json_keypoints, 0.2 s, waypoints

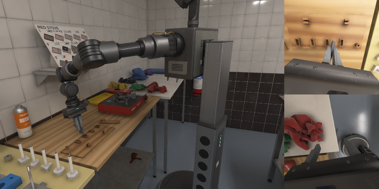R 402 -381 133, 16 -7 -98, -93 -34 -13, 76. L 363 627 72, -16 -4 -99, -12 99 -2, 7. Camera -444 1059 513, 62 -73 -30, -77 -64 -2
{"right": {"points": [383.0, -373.0, 251.4, 447.1, -364.7, 139.5, 357.7, -397.1, 127.0]}, "left": {"points": [382.8, 631.3, 190.8, 361.8, 640.2, 72.2, 365.1, 613.1, 72.7]}}

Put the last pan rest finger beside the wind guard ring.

{"right": {"points": [384.8, -373.8, 251.3, 448.3, -365.1, 139.1, 358.7, -397.3, 126.9]}, "left": {"points": [412.1, 569.7, 207.5, 398.8, 579.1, 88.2, 395.2, 559.2, 88.7]}}
